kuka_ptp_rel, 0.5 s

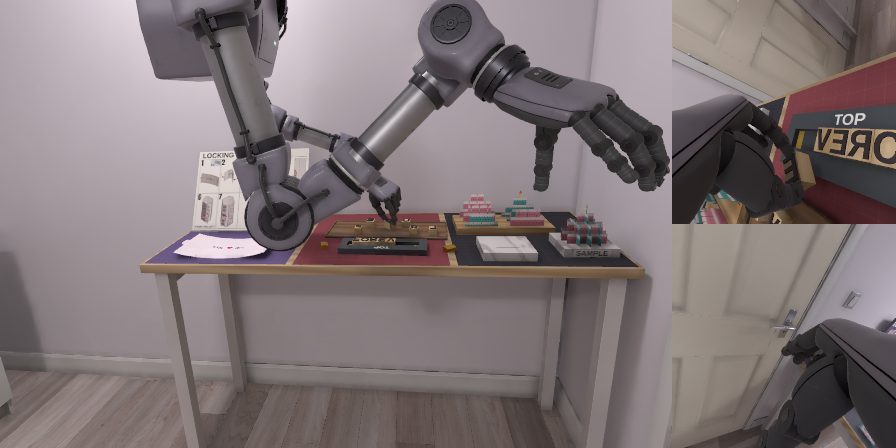R joints 5 0 128 -29 -88 43, 464 -352 354, 32 -3 -95, 60 -76 23, 96, tips 15 -12 123, 26 105 124, 5 106 125, -16 106 122, -40 102 103. L joints -29 48 101 79 -31 -75, 342 438 80, 31 12 -94, -57 81 -9, 18, tips 15 -23 124, 22 -66 125, 5 -45 63, -12 -43 55, -28 -40 51. Torso joints 697. Base. Camera 178 -827 462, 0 96 -29, 100 -2 -6

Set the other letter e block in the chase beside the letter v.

R: PTP_REL {A1 -0.04, A2 -0.10, A3 0.01, A4 -0.06, A5 0.04, A6 -0.03}
L: PTP_REL {A1 18.73, A2 -9.58, A3 -13.35, A4 2.05, A5 -34.74, A6 -29.86}
L: GRIP(2.5)
